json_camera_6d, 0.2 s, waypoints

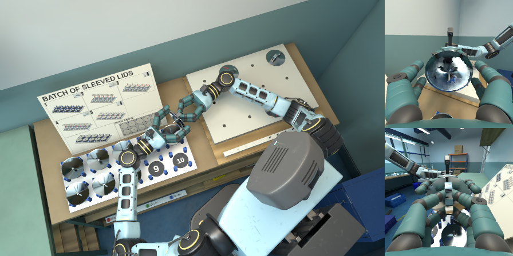R -43 -43 1115, -76 61 -23, -66 -71 27, 0, tips 18 -4 129, 19 5 130, -19 5 130, -19 -5 129. L -58 -30 1111, 73 -65 22, 68 68 -26, 93, tips 19 55 131, 19 -54 131, -19 -54 131, -19 54 131. Base. Camera 2057, 0 -36 -93
{"right": {"position": [-0.043, -0.043, 1.115], "rotation": [0.000, -0.356, -0.934, -0.655, -0.706, 0.269], "gripper": 0.000, "thumb": [0.018, -0.004, 0.129], "index": [0.019, 0.005, 0.130], "middle": [-0.019, 0.005, 0.130], "ring": [-0.019, -0.005, 0.129]}, "left": {"position": [-0.058, -0.030, 1.111], "rotation": [-0.017, -0.341, -0.940, 0.684, 0.681, -0.260], "gripper": 0.093, "thumb": [0.019, 0.055, 0.131], "index": [0.019, -0.054, 0.131], "middle": [-0.019, -0.054, 0.131], "ring": [-0.019, 0.054, 0.131]}, "base": [0.000, 0.000, 0.000]}

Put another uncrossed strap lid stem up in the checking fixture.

{"right": {"position": [-0.043, -0.043, 1.115], "rotation": [0.000, -0.356, -0.934, -0.655, -0.706, 0.269], "gripper": 0.000, "thumb": [0.018, 0.011, 0.120], "index": [0.019, -0.021, 0.113], "middle": [-0.019, -0.021, 0.113], "ring": [-0.019, 0.019, 0.114]}, "left": {"position": [-0.058, -0.029, 1.110], "rotation": [-0.017, -0.341, -0.940, 0.684, 0.681, -0.259], "gripper": 0.083, "thumb": [0.019, 0.049, 0.131], "index": [0.019, -0.050, 0.132], "middle": [-0.019, -0.049, 0.131], "ring": [-0.019, 0.049, 0.131]}, "base": [0.000, 0.000, 0.000]}
